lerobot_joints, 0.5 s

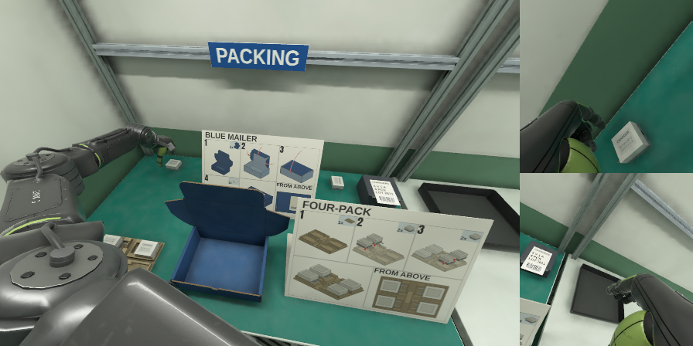R joints 83 70 -47 100 76 -93 25, 485 -388 387, 0 0 -100, 100 0 0, 96, tips 15 -12 123, 21 106 124, 4 106 125, -13 107 122, -28 104 102. L joints 54 74 -68 56 77 -37 -5, 481 693 82, -7 25 -97, -98 -22 1, 54, tips 15 0 124, 15 -93 125, 6 -44 74, -10 -41 66, -22 -39 59. Torso joints 455. Base. Camera 95 38 626, 63 31 -71, 45 -89 0
{"right_j1.pos": 82.7, "right_j2.pos": 69.5, "right_j3.pos": -47.3, "right_j4.pos": 100.5, "right_j5.pos": 76.1, "right_j6.pos": -92.8, "right_j7.pos": 25.1, "right_grip.pos": 100, "right_thumb_x.pos": 14.9, "right_thumb_y.pos": -12.0, "right_thumb_z.pos": 123.1, "right_index_x.pos": 21.1, "right_index_y.pos": 105.6, "right_index_z.pos": 124.2, "right_middle_x.pos": 3.9, "right_middle_y.pos": 106.3, "right_middle_z.pos": 125.3, "right_ring_x.pos": -12.6, "right_ring_y.pos": 106.7, "right_ring_z.pos": 121.6, "right_little_x.pos": -28.1, "right_little_y.pos": 104.4, "right_little_z.pos": 102.2, "left_j1.pos": 54.4, "left_j2.pos": 73.9, "left_j3.pos": -68.3, "left_j4.pos": 55.5, "left_j5.pos": 76.8, "left_j6.pos": -36.6, "left_j7.pos": -4.9, "left_grip.pos": 56, "left_thumb_x.pos": 14.6, "left_thumb_y.pos": -0.1, "left_thumb_z.pos": 124.3, "left_index_x.pos": 14.8, "left_index_y.pos": -93.4, "left_index_z.pos": 125.0, "left_middle_x.pos": 6.3, "left_middle_y.pos": -44.0, "left_middle_z.pos": 74.0, "left_ring_x.pos": -9.6, "left_ring_y.pos": -40.7, "left_ring_z.pos": 65.8, "left_little_x.pos": -21.7, "left_little_y.pos": -38.9, "left_little_z.pos": 59.2, "t1.pos": 455.1, "forward.pos": 0.0, "left.pos": 0.0, "turn_left.pos": 0.0}

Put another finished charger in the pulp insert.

{"right_j1.pos": 82.7, "right_j2.pos": 69.6, "right_j3.pos": -47.3, "right_j4.pos": 100.6, "right_j5.pos": 76.2, "right_j6.pos": -92.8, "right_j7.pos": 25.2, "right_grip.pos": 100, "right_thumb_x.pos": 14.9, "right_thumb_y.pos": -12.0, "right_thumb_z.pos": 123.1, "right_index_x.pos": 21.1, "right_index_y.pos": 105.6, "right_index_z.pos": 124.3, "right_middle_x.pos": 3.9, "right_middle_y.pos": 106.3, "right_middle_z.pos": 125.3, "right_ring_x.pos": -12.6, "right_ring_y.pos": 106.7, "right_ring_z.pos": 121.6, "right_little_x.pos": -28.2, "right_little_y.pos": 104.3, "right_little_z.pos": 102.2, "left_j1.pos": 56.6, "left_j2.pos": 67.1, "left_j3.pos": -66.9, "left_j4.pos": 44.9, "left_j5.pos": 78.0, "left_j6.pos": -36.7, "left_j7.pos": -11.7, "left_grip.pos": 56, "left_thumb_x.pos": 14.8, "left_thumb_y.pos": -0.6, "left_thumb_z.pos": 124.3, "left_index_x.pos": 14.9, "left_index_y.pos": -94.1, "left_index_z.pos": 125.7, "left_middle_x.pos": 6.3, "left_middle_y.pos": -44.0, "left_middle_z.pos": 74.1, "left_ring_x.pos": -9.7, "left_ring_y.pos": -40.7, "left_ring_z.pos": 65.2, "left_little_x.pos": -21.6, "left_little_y.pos": -38.9, "left_little_z.pos": 59.3, "t1.pos": 455.1, "forward.pos": 0.1, "left.pos": 0.1, "turn_left.pos": 0.0}
